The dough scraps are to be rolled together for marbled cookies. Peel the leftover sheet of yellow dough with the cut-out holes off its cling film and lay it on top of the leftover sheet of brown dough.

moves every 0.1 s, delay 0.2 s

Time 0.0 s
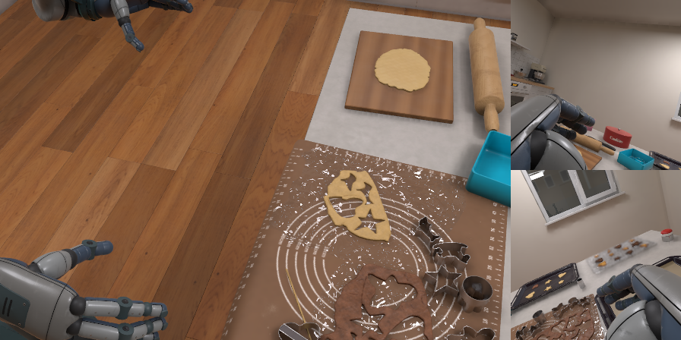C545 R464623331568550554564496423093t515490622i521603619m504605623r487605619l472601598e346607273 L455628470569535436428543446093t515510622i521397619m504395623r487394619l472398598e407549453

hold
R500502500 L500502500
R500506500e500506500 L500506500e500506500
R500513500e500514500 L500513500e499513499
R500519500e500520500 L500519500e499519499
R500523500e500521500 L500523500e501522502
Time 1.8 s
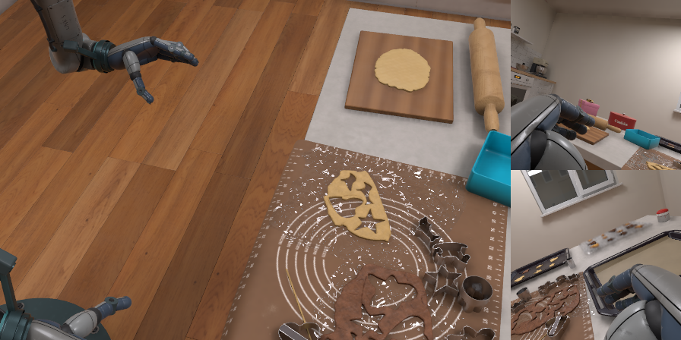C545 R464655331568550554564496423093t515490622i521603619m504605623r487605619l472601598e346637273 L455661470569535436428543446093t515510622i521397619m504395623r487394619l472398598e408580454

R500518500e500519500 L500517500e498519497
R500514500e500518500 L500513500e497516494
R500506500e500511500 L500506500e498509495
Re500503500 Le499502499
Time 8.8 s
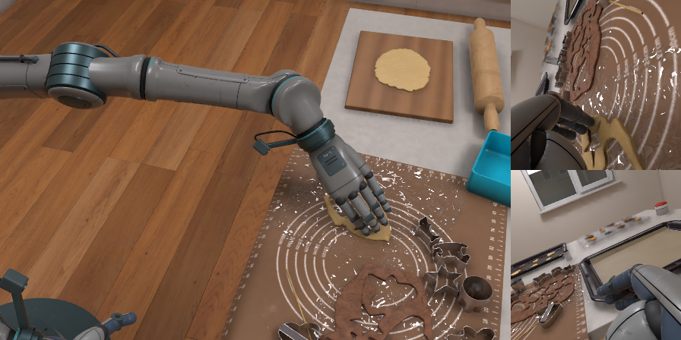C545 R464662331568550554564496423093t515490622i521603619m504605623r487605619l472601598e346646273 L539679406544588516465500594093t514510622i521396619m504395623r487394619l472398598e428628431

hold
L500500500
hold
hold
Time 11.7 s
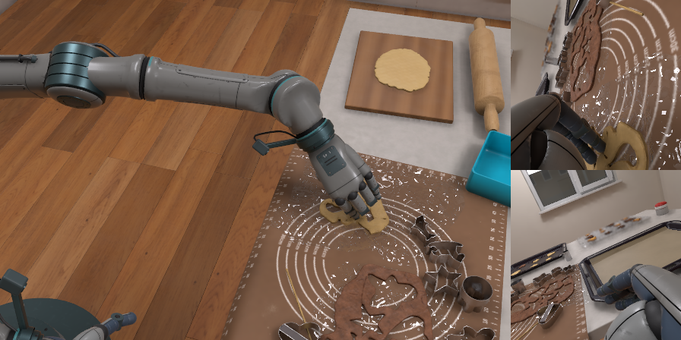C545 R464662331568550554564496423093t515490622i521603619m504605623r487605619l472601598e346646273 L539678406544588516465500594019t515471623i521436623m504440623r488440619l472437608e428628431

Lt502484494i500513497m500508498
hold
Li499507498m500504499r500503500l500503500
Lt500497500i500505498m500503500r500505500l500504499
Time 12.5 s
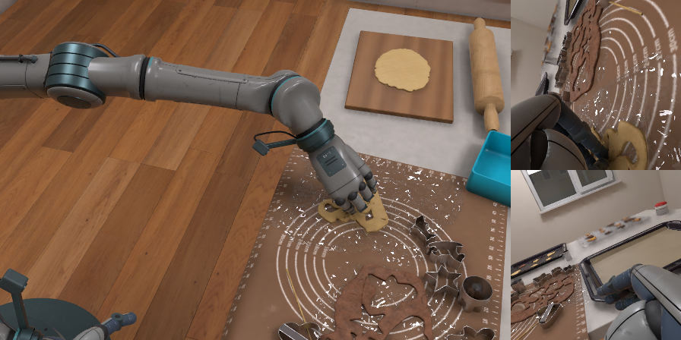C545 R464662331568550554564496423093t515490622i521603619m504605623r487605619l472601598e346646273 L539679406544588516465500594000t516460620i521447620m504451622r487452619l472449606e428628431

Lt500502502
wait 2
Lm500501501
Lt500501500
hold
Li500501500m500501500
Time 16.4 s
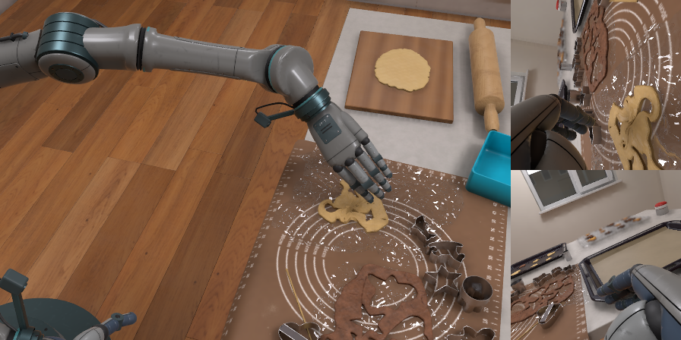C545 R464662331568550554564496423093t515490622i521603619m504605623r487605619l472601598e346646273 L542669415560579512476503597093t515510622i521397619m504395623r488395619l471398598e426618435

L507511488501504496500
L508513485501505496500
L506515490501504498500
L504513496
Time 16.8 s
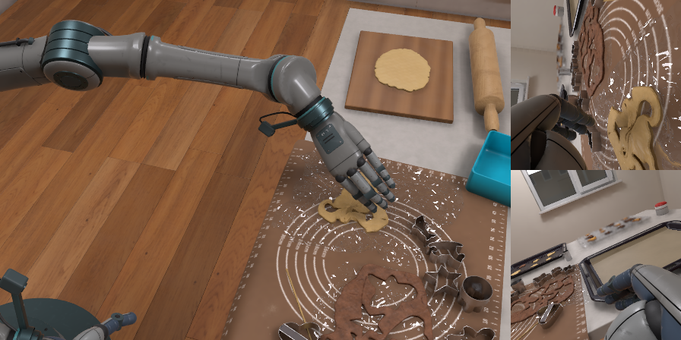C545 R464662331568550554564496423093t515490622i521603619m504605623r487605619l472601598e346646273 L544673410564576510482503598093t515510622i521397619m504395623r488395619l471398598e428624436

L502508499
hold
hold
hold
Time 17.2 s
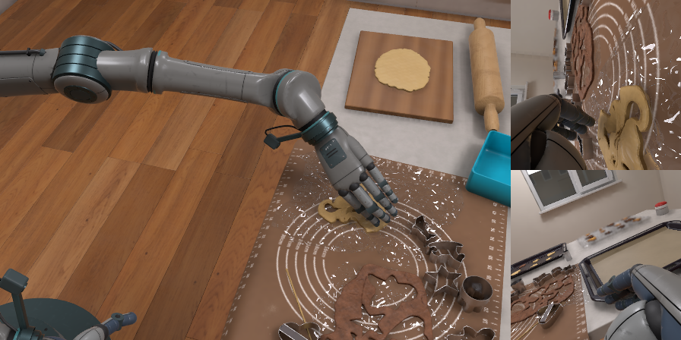C545 R464662331568550554564496423093t515490622i521603619m504605623r487605619l472601598e346646273 L545676409565576509483503599093t515510622i521397619m504395623r488395619l471398598e429629436

L500501500
L500503500
L500504500
L500504500
L500504500
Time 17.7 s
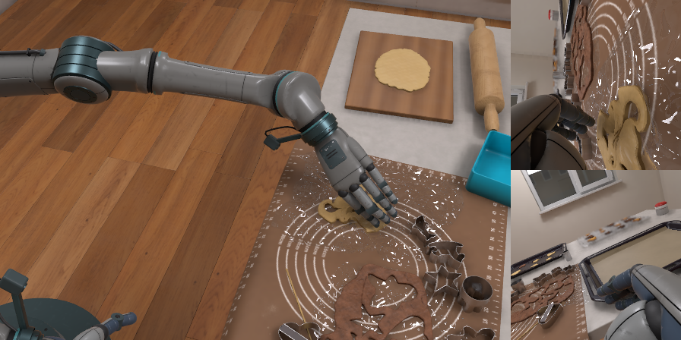C545 R464662331568550554564496423093t515490622i521603619m504605623r487605619l472601598e346646273 L545678409565576509483503599093t515510622i521397619m504395623r488395619l471398598e429629436

L500505500
L500505500
L500505500
L500500500
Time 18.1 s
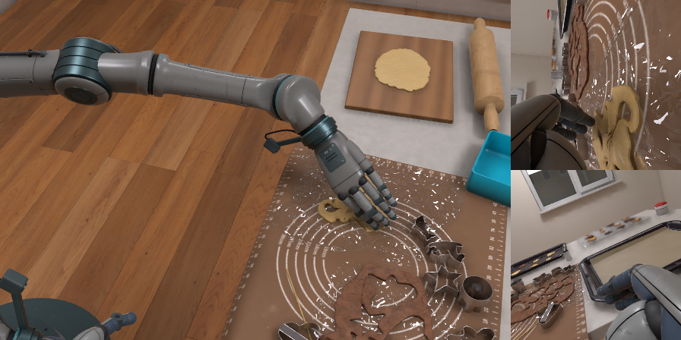C545 R464662331568550554564496423093t515490622i521603619m504605623r487605619l472601598e346646273 L545679409565575509483503599093t514510622i521397619m504395623r488395619l471398598e429630436

Lt502499501
Lt503499501
hold
hold
hold
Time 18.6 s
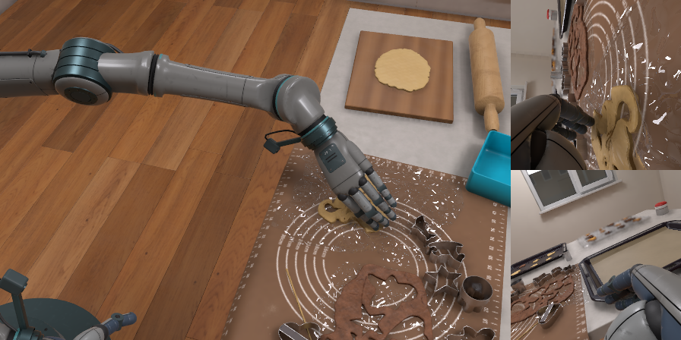C545 R464662331568550554564496423093t515490622i521603619m504605623r487605619l472601598e346646273 L545679409565576509483503599093t515510622i521396619m504395623r488395619l471398598e429629436

L500500499
Lt502500500
hold
L500500500
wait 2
Lt502498500i500501501m500501500r500501500l500501500
Lt500488500i500511503m500512500r500512500l501508504
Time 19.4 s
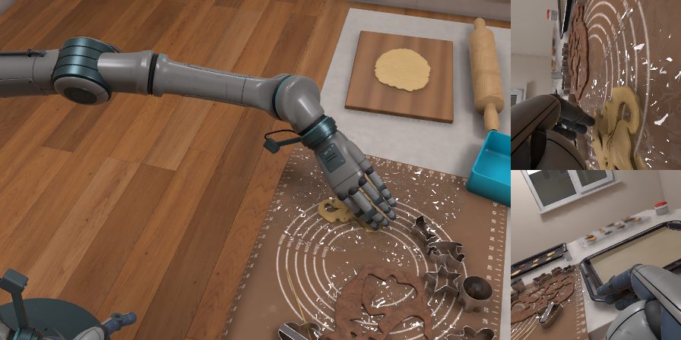C545 R464662331568550554564496423093t515490622i521603619m504605623r487605619l472601598e346646273 L545679409565576509483503599093t515510622i521397619m504395623r488395619l471399598e429629436

hold
Lt500489500i500510503m500511500r500511500
Lt500489500i500508502m500511500r500511500l500506503
Lt500489500i500509501m500511500r500511500l500507503
Lt500490500i500512501m500511500r500510500l500508503
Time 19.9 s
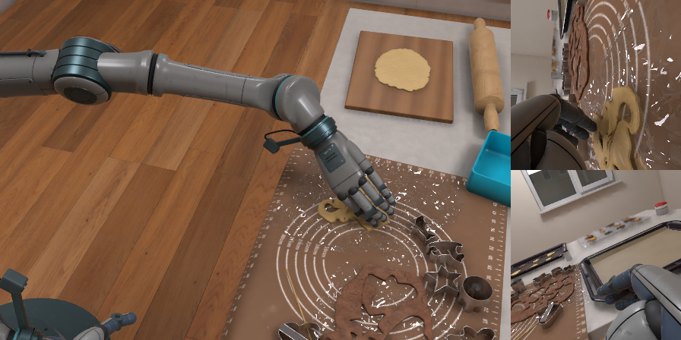C545 R464662331568550554564496423093t515490622i521603619m504605623r487605619l472601598e346646273 L545679409565576509483503599077t515498622i521406622m504408623r488408620l472406602e429629436

Lt500492500i500514501m500512500r500511500l500510503
Lt500494500i500514501m500513500r500512500l500511503
Lt500494500i500511500m500513500r500513500l500511502
Lt500493500i500505500m500512500r500513499l500512501
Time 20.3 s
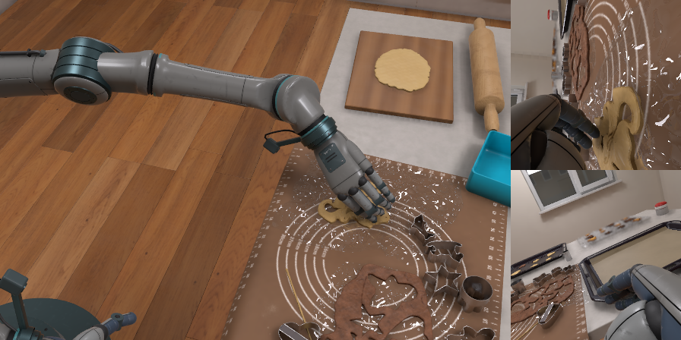C545 R464662331568550554564496423093t515490622i521603619m504605623r487605619l472601598e346646273 L545679409565576509483503599049t515487622i521420624m504425623r488425620l472420607e429629436

Lt500492499m500506499r500507500l500512500
Lt501492499i501512499m500504499r500504500l500505500
Lt501489500l500504500
Lt500489500i500511499
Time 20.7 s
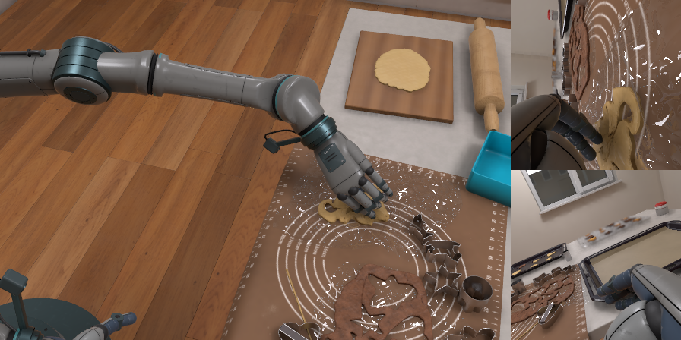C545 R464662331568550554564496423093t515490622i521603619m504605623r487605619l472601598e346647273 L545679409565576509483503598035t514480622i520424624m504436623r488436620l472433608e429629436

Lt500495500i500508499
Lt500494500
Lt501495499i500503500r500503500l500504500
Lt502488496i500506499m500503499r500504500
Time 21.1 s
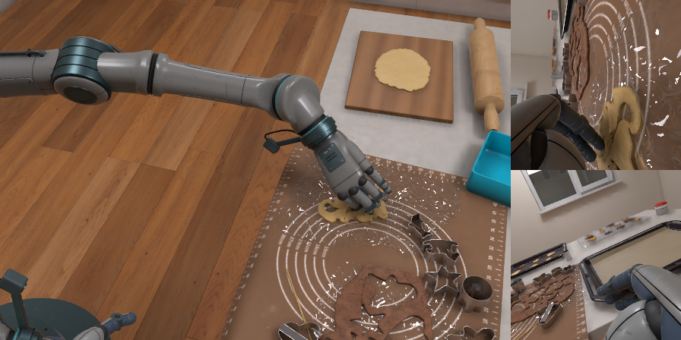C545 R464662331568550554564496423093t515490622i521603619m504605623r487605619l472601598e346646273 L545679409565576509483503598021t514471622i521434623m504437622r488437620l472435608e429629436

Lt503482493i500510497m500506498r500504500l500504500
Li500510498m500505499
Lt501491497
Lt501497499i500504499r500501500l500501500
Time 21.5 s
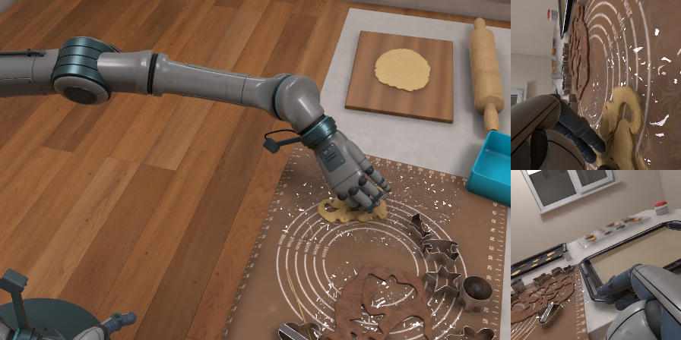C545 R464662331568550554564496423093t515490622i521603619m504605623r487605619l472601598e346646273 L545679409565576509483503599004t515459618i521439622m504442621r488441620l472439608e429629436

Lt501500501r500502500l500502500
Lt500503502i500502500
Lt500505503i500500501m500499501
Lt500506502r500501500l500501500
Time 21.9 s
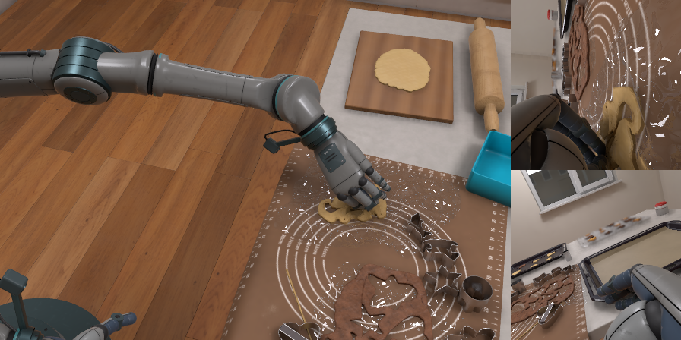C545 R464662331568550554564496423093t515490622i521603619m504605623r487605619l472601598e346646273 L545679409565576509483503599000t516456618i521441622m504443621r488443620l472442608e429629436

Lt500505502m500500501r500502500l500502500
Lm500501501r500503500l500502500
Lt500503502
Ll500501500
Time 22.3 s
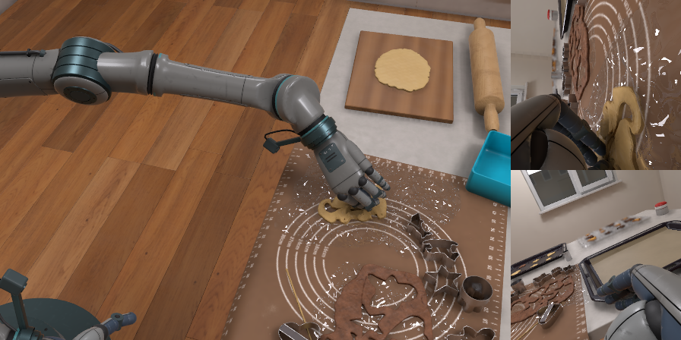C545 R464662331568550554564496423093t515490622i521603619m504605623r487605619l472601598e346646273 L545679409565576509483503599004t515460620i521440622m504443623r488445620l472443607e429629436

Lm500501500l500501500
Lr500501500l500502500
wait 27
L501497500
L501493500t501503500i500499500m499498500r500497500l499497501
L500488500500499500500t500508501i500494501m499491501r500491500l498490501
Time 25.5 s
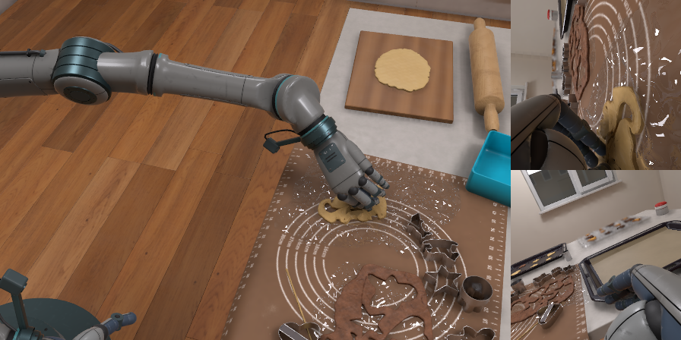C545 R464662331568550554564496423093t515490622i521603619m504605623r487605619l472601598e346646273 L545678409565576509483503599005t515462621i521440622m504444623r488448620l472446607e429629436

L499484500500498501500t500512501i500489501m500487500r500487500l500485501
L497488499499495503500t500511500i500491500r500486500
L496495499498491505500i500493500m500493499
L496498499498489507500i500498500r500494500l501495500
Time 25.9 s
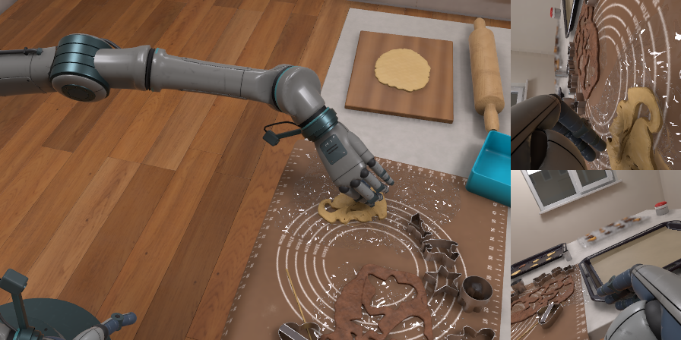C545 R464662331568550554564496423093t515490622i521603619m504605623r487605619l472601598e346646273 L545673409563577511479503598027t515473622i521431623m504432623r488434620l472432608e428626435

L495497498497487507500t500501500
L495498498497487508500l500497500
L495498498498488508500
L496499499498489507500
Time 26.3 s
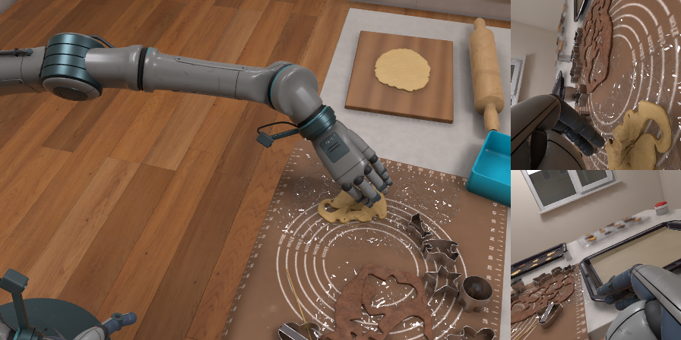C545 R464662331568550554564496423093t515490622i521603619m504605623r487605619l472601598e346646273 L542672409549585519459503591033t515476622i521429623m504429623r488429620l473427608e426624430

L496499499498491505500
L497499500499494503500
L499499500499496502500
L500500500
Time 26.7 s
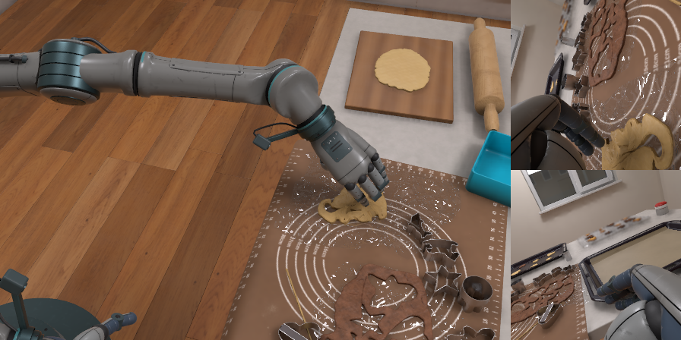C545 R464662331568550554564496423093t515490622i521603619m504605623r487605619l472601598e346646273 L540672409541588522449502586033t515476622i521429623m504429623r488429620l473427608e426624428

hold
hold
hold
hold
hold
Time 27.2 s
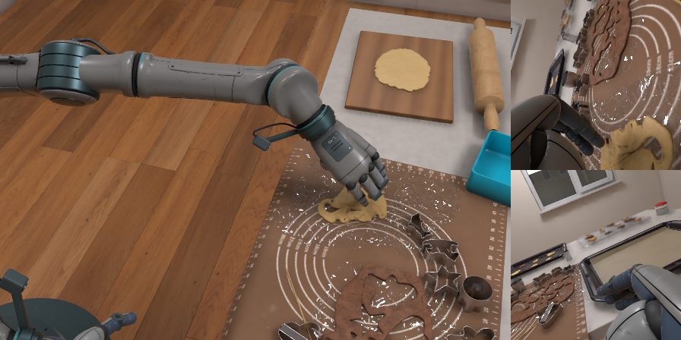C545 R464662331568550554564496423093t515490622i521603619m504605623r487605619l472601598e346646273 L540672409540589522448502585033t515476622i521429623m504429623r488429620l473427608e426624428

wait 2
L500502500500499501500
L501505499499497501500
L501508498497496501500
L501508497496495502500
L502508498497495502500
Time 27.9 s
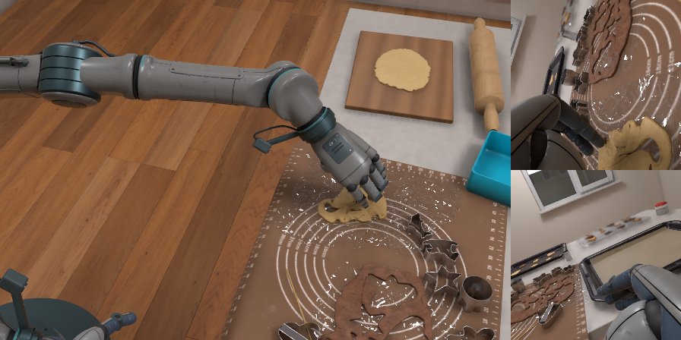C545 R464662331568550554564496423093t515490622i521603619m504605623r487605619l472601598e346646273 L540674408538590522444504583033t515476622i521429623m504429623r488429620l473427608e426626428

L502506499498497501500
hold
L500501500
hold
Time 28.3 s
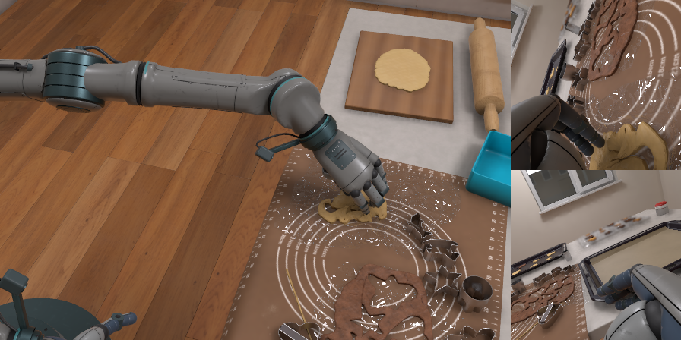C545 R464662331568550554564496423093t515490622i521603619m504605623r487605619l472601598e346646273 L541676408535591521440505580033t515476622i521429623m504429623r488429620l473427608e427628428

hold
L500501500
L500503500
L500506500
L500507500
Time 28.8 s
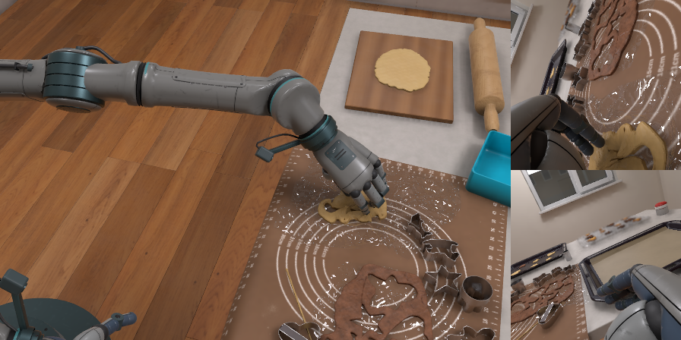C545 R464662331568550554564496423093t515490622i521603619m504605623r487605619l472601598e346646273 L541677408535591521441505580033t515476622i521429623m504429623r488429620l473427608e427628428

L500506500
L500506500i500500499
L500500500
hold
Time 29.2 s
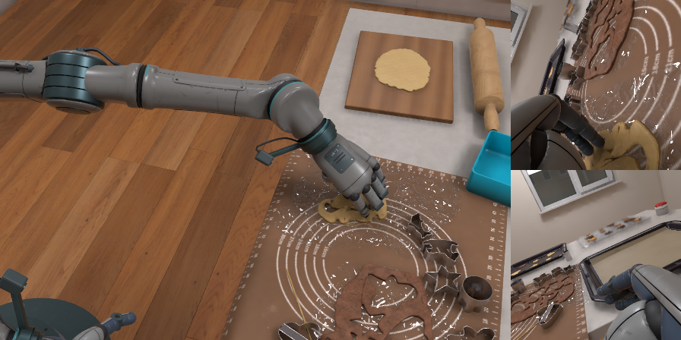C545 R464662331568550554564496423093t515490622i521603619m504605623r487605619l472601598e346646273 L541679408536591521441505580032t514476622i521429623m504429623r488429620l473427608e427629428

hold
Lt501500500
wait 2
Lt501497500i500498500r500504500l500504500
Lt501492498i500501500m500502500
L501501500t502486496i500505499m500503499
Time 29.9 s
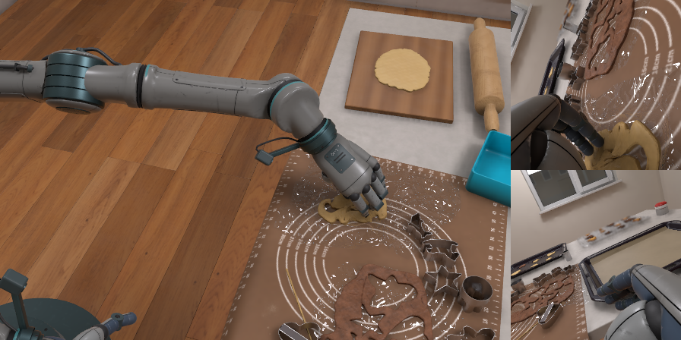C545 R464662331568550554564496423093t515490622i521603619m504605623r487605619l472601598e346646273 L541678408535591521441505580032t515476622i521428622m504429623r488429620l473428608e427629428

L501502500t502483495i500508499m500505499
L501503500i500507499r500501500l500501500
Li500506500m500504500r500502500l500502500
L501503501t500495499i500506500m500503500r500503500l500503500
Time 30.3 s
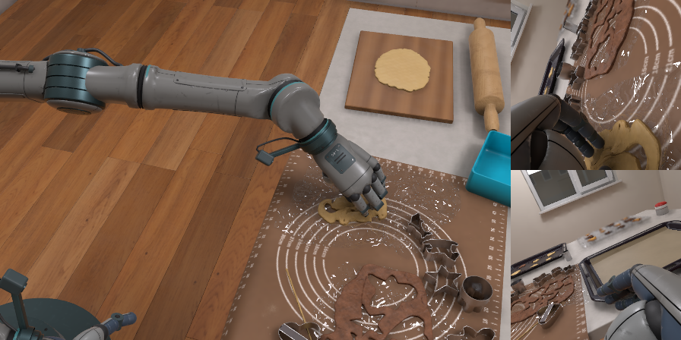C545 R464662331568550554564496423093t515490622i521603619m504605623r487605619l472601598e346646273 L541679408535591521441505580012t516460618i521433622m504433622r488433620l473431608e427630428

Lt500495499i500506499m500503500r500503500l500503500
Lt500495499i500506499m500504500r500504500l500504500
Lt501495499i500506499r500504500
L500503501t501495499i500506499m500503500l500503500
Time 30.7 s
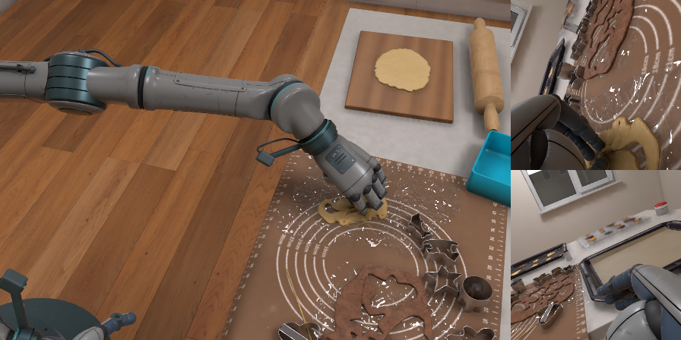C545 R464662331568550554564496423093t515490622i521603619m504605623r487605619l472601598e346646273 L541679408536591520441505580005t516457617i521437622m504437622r488436620l473434608e427630429

Li500507498m500503499r500503500l500503500
Lt501495498i500508498m500503499l500503500
L501504501r500502500
hold
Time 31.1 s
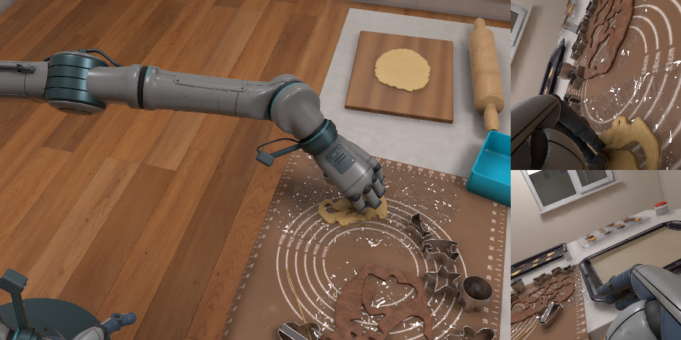C545 R464662331568550554564496423093t515490622i521603619m504605623r487605619l472601598e346646273 L541679408536591520441505580000t516454617i521438622m504441621r488440620l473438608e427630429

Ll500501500
Lm500501500r500501500
hold
L501501500500500500500t501495499i500507499
L500499501l500501500
L499497502499499500500t501494498i500508498m500502500r500501500
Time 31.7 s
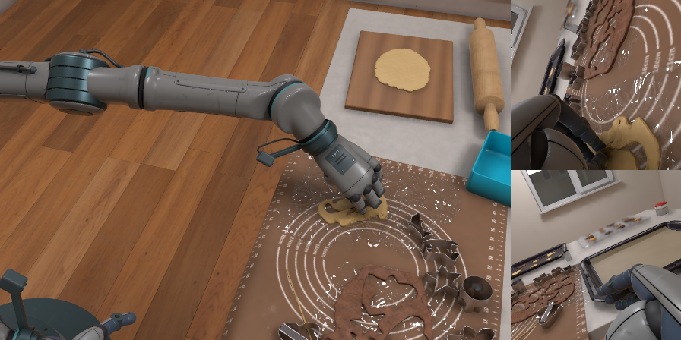C545 R464662331568550554564496423093t515490622i521603619m504605623r487605619l472601598e346646273 L542679408536591520441506580000t516453617i521440622m504443621r488442620l473440608e427630429

L498491501498498500500t501493497i499509498m500503500r500503500l500503500
L499484500498499499500
L499483500498499499500
L499487501498499500500t501492497i500509498m500501500r500501500l500501500
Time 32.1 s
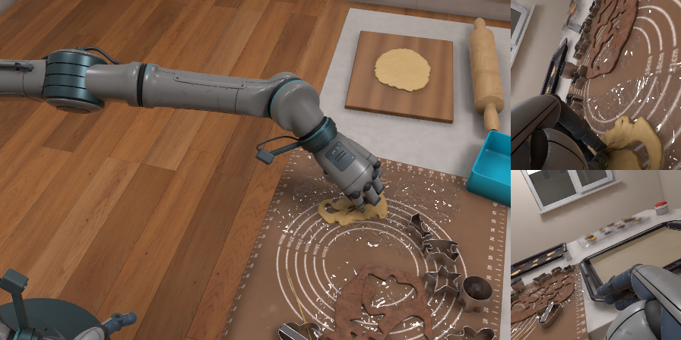C545 R464662331568550554564496423093t515490622i521603619m504605623r487605619l472601598e346647273 L541676408536591519439507579000t516453618i521440622m504445621r488444620l473442608e426627428

L499492500
Lm501501500
Li499510498m501501500r500501500l500501500
hold
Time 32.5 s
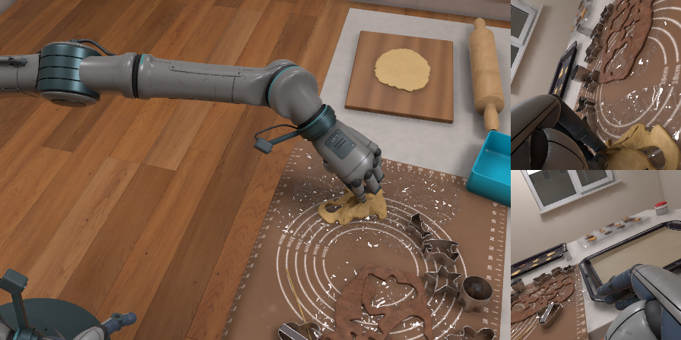C545 R464662331568550554564496423093t515490622i521603619m504605623r487605619l472601598e346647273 L541671408536592517439509578000t516453618i521440622m504446621r488445620l473444607e426624428

hold
Lm500501499
hold
hold
Lt501492497
hold
hold
hold
hold
hold
Li500511497
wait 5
L500493500498499499500
L499485500495498498500
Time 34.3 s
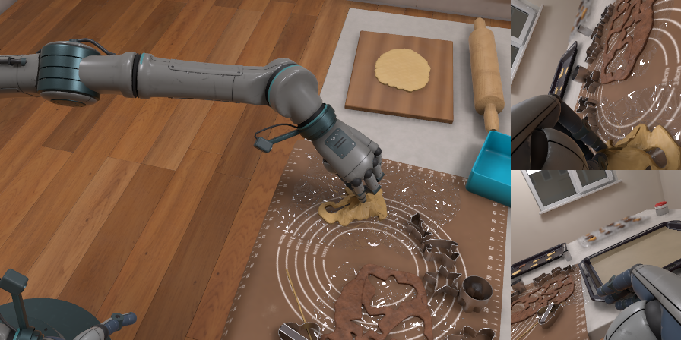C545 R464662331568550554564496423093t515490622i521603619m504605623r487605619l472601598e346647273 L541671408536592517439509578000t517452618i521439622m505446621r488446620l473445607e426625428

L498475499493496498500
L498467498491495497500
L498463497490495497500
L498464498490495497500
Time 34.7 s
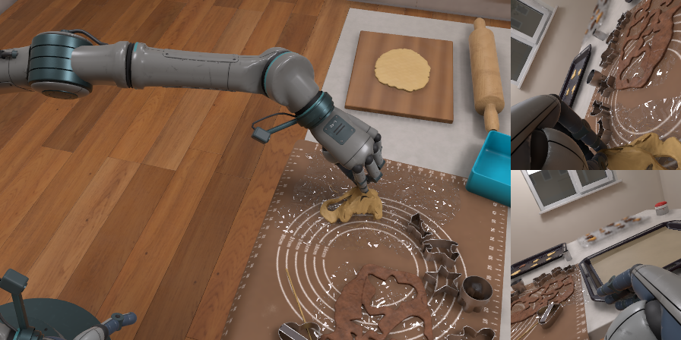C545 R464662331568550554564496423093t515490622i521603619m504605623r487605619l472601598e346646273 L540662407538592510435519574000t517452618i521439622m505446621r488446620l473445607e423617426

L498473499492496498500
L499482499495497499500
L500491500
hold
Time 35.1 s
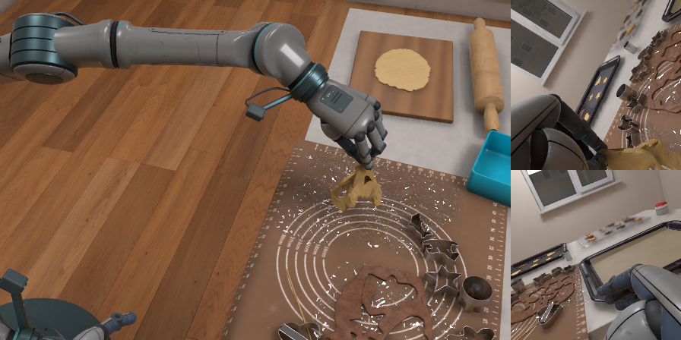C545 R464662331568550554564496423093t515490622i521603619m504605623r487605619l472601598e346647273 L539649406541591502431529567000t517452618i521439622m505446621r488446620l473445607e420611426

hold
L500500500
hold
hold
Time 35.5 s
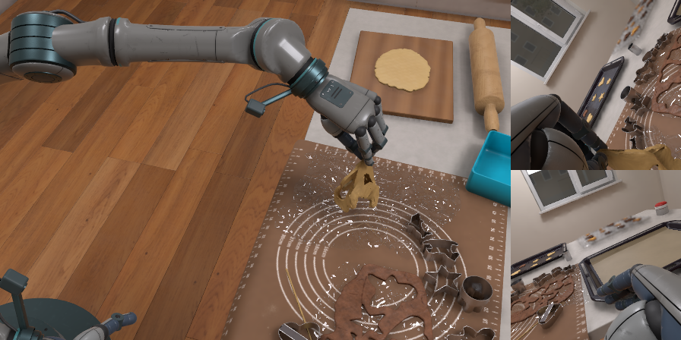C545 R464662331568550554564496423093t515490622i521603619m504605623r487605619l472601598e346646273 L540649406541591502431529566000t517452618i521439622m505446621r488446620l473445607e420611426

hold
L500500494498500499500
L500500486495499498500
L501499476492498496500e496494499
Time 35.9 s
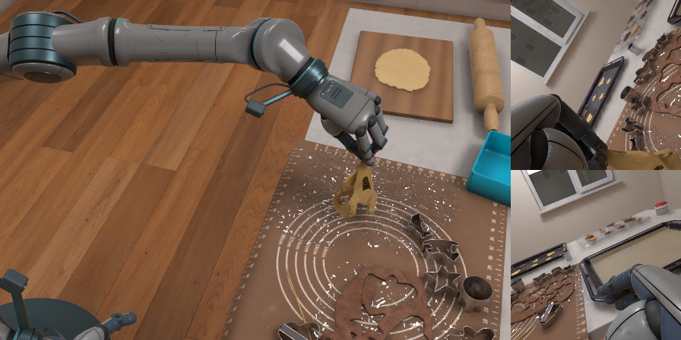C545 R464662331568550554564496423093t515490622i521603619m504605623r487605619l472601598e346646273 L540649405541591500431531566000t517452618i521439622m505446621r488446620l473445607e420611425

L502498467489497495500e496492502
L501498460486496495500e498493503
L501499454484496494500e499497502
L502500450483496493500e503504502
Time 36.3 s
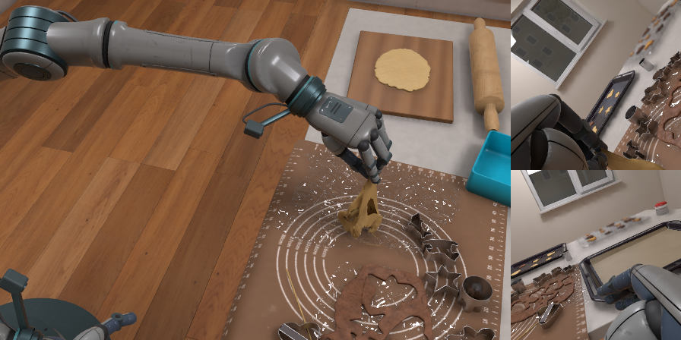C545 R464662331568550554564496423093t515490622i521603619m504605623r487605619l472601598e346646273 L540648391547588488431544557000t517452618i521439622m505446621r488446620l473445607e418608425

L503502451484496493500e506510503
L503509460488497494500e509516503
L503517468492499496500e508522495
L503522472494500497500t501492496e505527483
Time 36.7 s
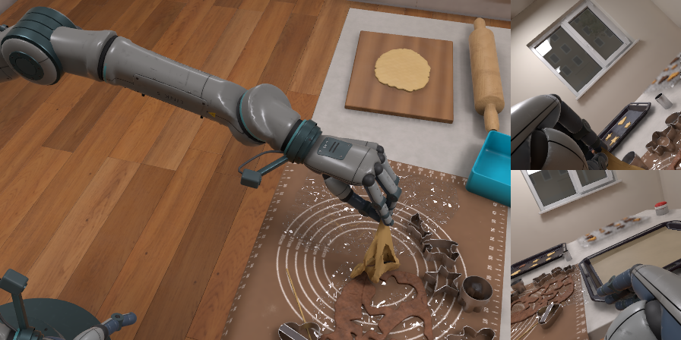C545 R464662331568550554564496423093t515490622i521603619m504605623r487605619l472601598e346646273 L541651369556578472433562541000t516452618i521439622m505446621r488446620l473445607e420612426

L502523473495500497500e502528479
L501522476496500497500e503528483
L500518483e502521489
L499517488e501517492
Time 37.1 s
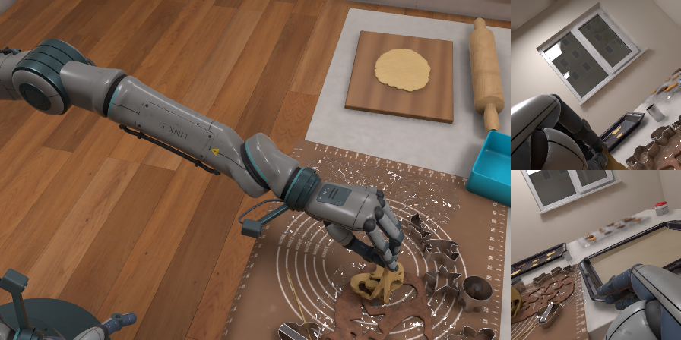C545 R464662331568550554564496423093t515490622i521603619m504605623r487605619l472601598e346646273 L541661358558575467435567537000t516452618i521439622m505446621r488446620l473445607e422623419

L498516489e501515494
L497518490e500513495
L497517490e500513495
L498517491e500515496
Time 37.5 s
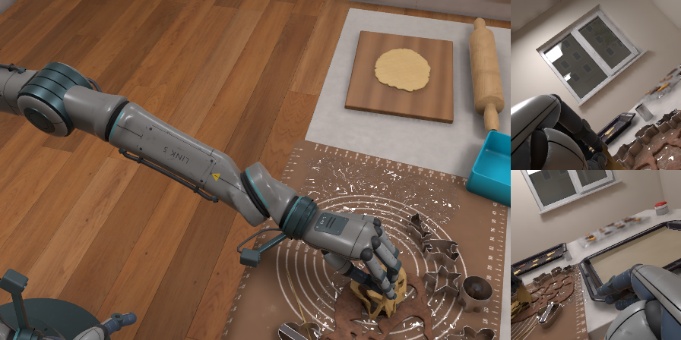C545 R464662331568550554564496423093t515490622i521603619m504605623r487605619l472601598e346646273 L541667354558574467435567537000t516452618i521439622m505446621r488446620l473445607e422630416

L498515492e501514496
L498512494e502511498
L499507496
hold
